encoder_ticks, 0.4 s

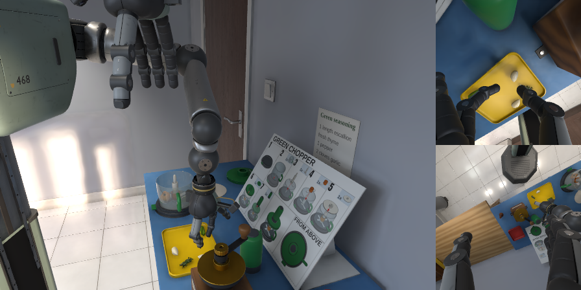R joints 154 34 -128 116 -72 46 72, 442 -203 1379, 0 0 -100, 0 100 0, 126, tips 0 -75 145, 23 74 147, 0 74 147, -23 74 147. L joints 82 11 -116 86 -61 -6 -126, 483 35 931, -1 0 -100, -37 -93 1, 29, tips 0 24 145, 23 -102 129, 0 -22 146, -23 -103 129. Torso joints 928. Base. Camera 584 -583 1436, -9 93 -35, 100 10 -1
3802,2436,589,3372,1232,2576,2867,126,0,-75,145,23,74,147,0,74,147,-23,74,147,2978,2172,723,3026,1349,1984,612,29,0,24,145,23,-102,129,0,-22,146,-23,-103,129,928,0,0,2048

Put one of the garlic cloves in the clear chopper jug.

3802,2437,589,3371,1233,2576,2866,126,0,-75,145,23,74,147,0,74,147,-23,74,147,2970,2149,721,3009,1357,1981,598,29,0,24,145,23,-102,129,0,-23,146,-23,-103,129,928,0,0,2048
